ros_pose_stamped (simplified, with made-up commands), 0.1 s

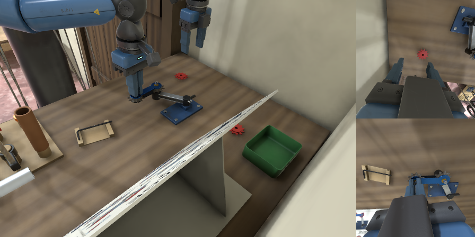R 369 97 902, 0 0 -100, -15 99 -1, 7. L 319 370 936, 0 0 -100, 0 -100 0, 62. Base. Camera 808 -184 1276, -51 53 -68, 68 73 6
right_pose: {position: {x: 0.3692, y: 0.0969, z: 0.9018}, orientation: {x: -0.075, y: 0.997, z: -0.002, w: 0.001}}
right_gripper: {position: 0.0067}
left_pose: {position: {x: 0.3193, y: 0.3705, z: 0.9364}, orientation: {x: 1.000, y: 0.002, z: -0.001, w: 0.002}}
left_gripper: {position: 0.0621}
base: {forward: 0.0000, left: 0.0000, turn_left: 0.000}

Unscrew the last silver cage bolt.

right_pose: {position: {x: 0.3674, y: 0.0979, z: 0.9004}, orientation: {x: -0.270, y: 0.963, z: 0.001, w: -0.001}}
right_gripper: {position: 0.0297}
left_pose: {position: {x: 0.3190, y: 0.3707, z: 0.9365}, orientation: {x: 1.000, y: 0.002, z: -0.001, w: 0.002}}
base: {forward: 0.0001, left: -0.0001, turn_left: 0.000}
